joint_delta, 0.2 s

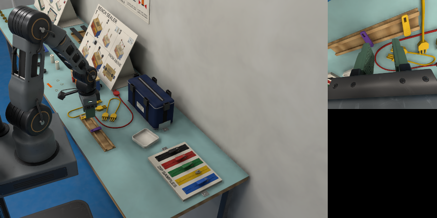R joints -30 6 143 -1 30 34, 296 136 85, 1 0 -100, 4 100 0, 36. Torso joints 475. Base. Camera 22 -1050 1042, 37 70 -61, 90 -43 5

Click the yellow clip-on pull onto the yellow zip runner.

R412540500514460480500
